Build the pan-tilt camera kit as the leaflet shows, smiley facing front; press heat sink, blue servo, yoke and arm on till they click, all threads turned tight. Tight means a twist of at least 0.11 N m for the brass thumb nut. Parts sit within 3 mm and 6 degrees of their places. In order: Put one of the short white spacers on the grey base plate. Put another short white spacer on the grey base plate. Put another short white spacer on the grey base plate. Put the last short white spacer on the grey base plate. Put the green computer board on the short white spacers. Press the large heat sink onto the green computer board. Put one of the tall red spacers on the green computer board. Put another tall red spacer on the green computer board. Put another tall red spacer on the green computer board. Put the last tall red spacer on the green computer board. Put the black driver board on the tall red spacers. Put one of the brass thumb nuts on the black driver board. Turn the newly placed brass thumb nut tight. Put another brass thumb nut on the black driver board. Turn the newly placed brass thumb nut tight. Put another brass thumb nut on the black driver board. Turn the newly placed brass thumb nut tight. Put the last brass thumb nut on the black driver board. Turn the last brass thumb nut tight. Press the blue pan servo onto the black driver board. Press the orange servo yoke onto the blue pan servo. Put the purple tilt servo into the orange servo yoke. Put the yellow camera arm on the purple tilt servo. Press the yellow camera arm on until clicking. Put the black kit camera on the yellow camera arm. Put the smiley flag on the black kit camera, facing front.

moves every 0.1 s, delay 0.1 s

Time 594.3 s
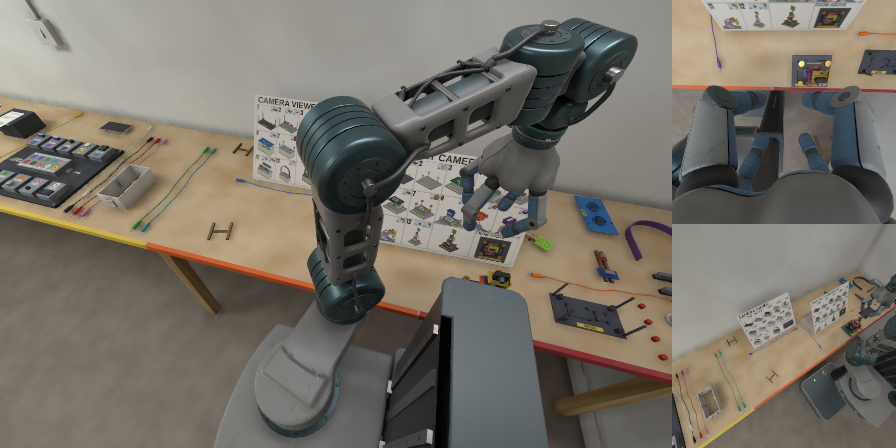C551 R566598341501600500558499418069t500456657i544500658m500544657r456500658e501548313 E426550

R462501539500478501500
R461501539500478500500
R462500539500478500500
R464500537500479501500
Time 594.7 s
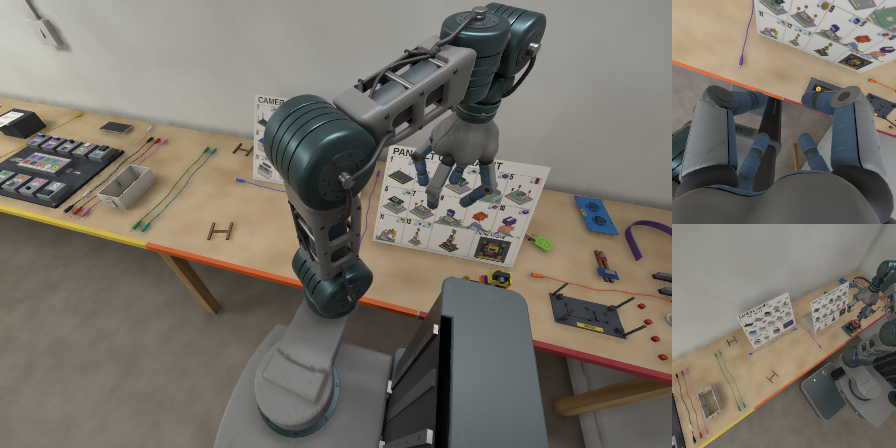C551 R550598357501600500581499441069t500456657i544500658m500544657r456500658e493548314 E426550

R467500533500481501500
R473501527500484501500
R478500522500487500500e499500503
R487500513500492500500
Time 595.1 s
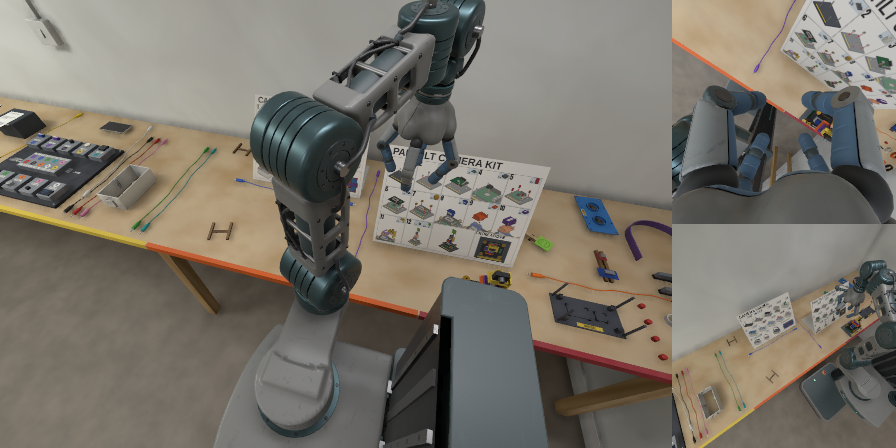C551 R539599368500600499592500460069t500456657i544500658m500544657r456500658e492548316 E426550

hold
R500501500
hold
hold
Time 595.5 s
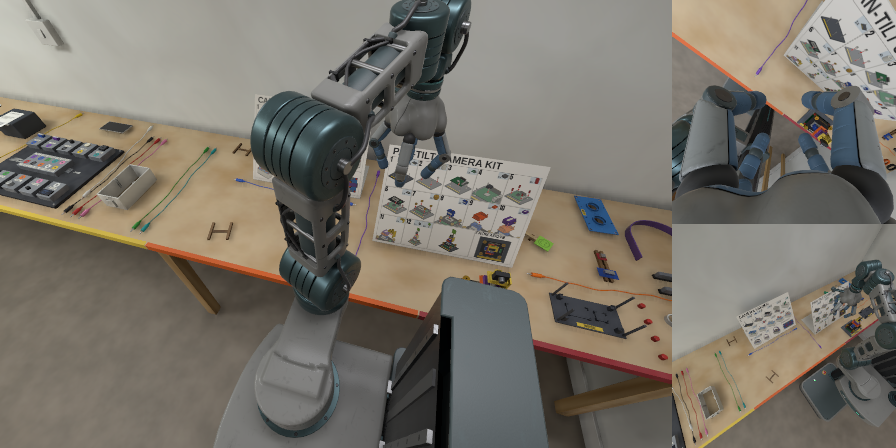C551 R536599371500600499594500465069t500456657i544500658m500544657r456500658e492548317 E426550

B499500500
B493500500
B484500500
B475500500
